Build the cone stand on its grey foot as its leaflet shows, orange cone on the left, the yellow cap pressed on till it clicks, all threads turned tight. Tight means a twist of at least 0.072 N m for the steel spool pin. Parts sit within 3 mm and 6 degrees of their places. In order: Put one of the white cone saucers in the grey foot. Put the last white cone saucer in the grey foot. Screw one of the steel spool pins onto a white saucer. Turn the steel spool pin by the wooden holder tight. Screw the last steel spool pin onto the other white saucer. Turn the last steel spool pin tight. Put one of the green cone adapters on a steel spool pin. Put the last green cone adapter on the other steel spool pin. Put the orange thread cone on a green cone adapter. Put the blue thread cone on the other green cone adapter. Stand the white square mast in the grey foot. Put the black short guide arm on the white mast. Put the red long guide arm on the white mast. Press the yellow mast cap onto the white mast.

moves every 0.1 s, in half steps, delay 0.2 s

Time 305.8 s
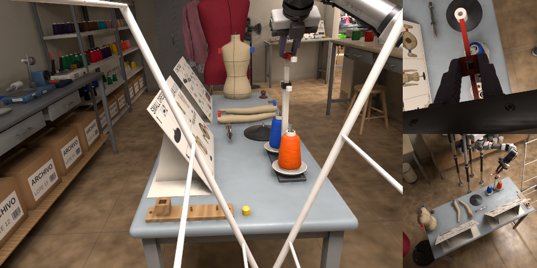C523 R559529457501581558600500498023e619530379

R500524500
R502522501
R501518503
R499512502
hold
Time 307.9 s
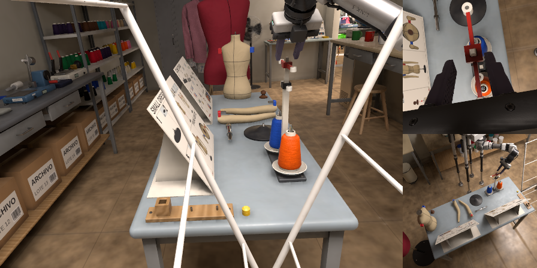C523 R554526447492581558599501513038e622529375

R416530450500422500500e525498475
R416542453500420500500e519498481
R419552452500420500500e517496484
R420558450499420502500e514492490
R424566448499420502500e508492495
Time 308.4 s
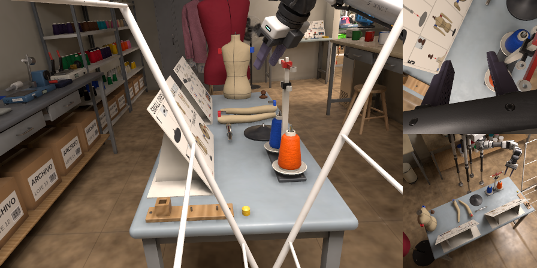C523 R536534435461581543574500567044e628527371

R429570447499420502500e497490505
R433576444500420500500
R439582443499420502500
R444588442499422502500
R451592442499424502500
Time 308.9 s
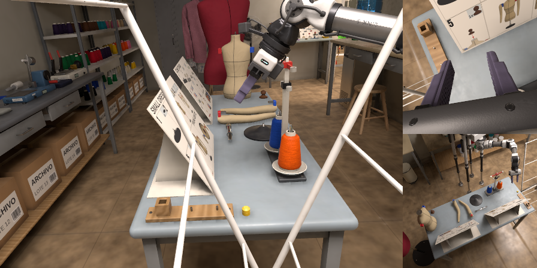C523 R517554419442581504506500600044e627525372

R461596441499426502500
R471598440499430502500
R488600440499436502500
R503602443497442501500
R521600447496452502500
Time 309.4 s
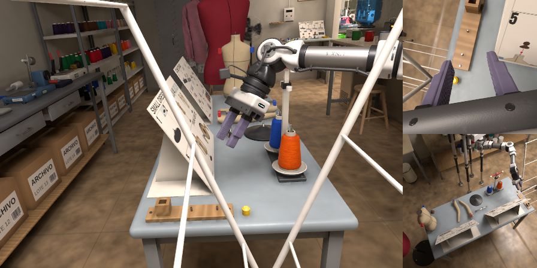C523 R510576405448581473452499588044e619530379

R536596454495462504500
R542586463498476503500
R538572477499488502500
R525554487499496502500
R514540497
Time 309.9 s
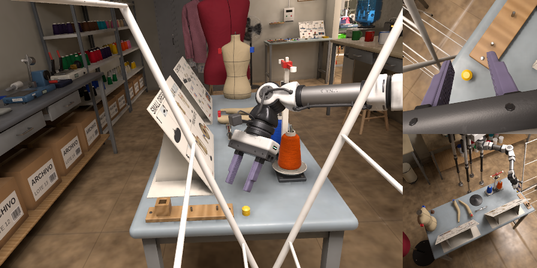C523 R517598394457579457429499570044e620539377

R504520498
R501508498
hold
hold
R502512501498498499500
R503522499
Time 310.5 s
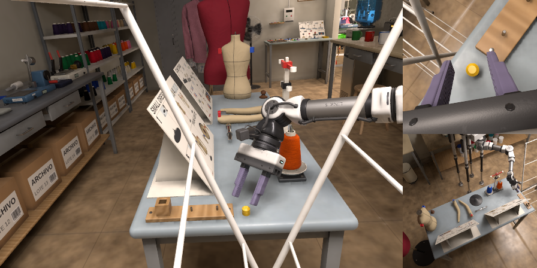C523 R519604394456579456429499570044e620542375

R503522499
R501514498500500500490
R500516500
R500522500
R500522500
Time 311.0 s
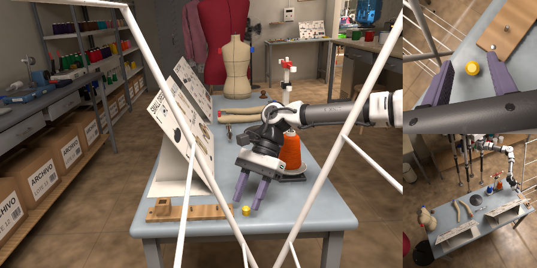C523 R519608393457579455428500569044e620544376

R501516498
R500508500
hold
hold
R500500500500500500466
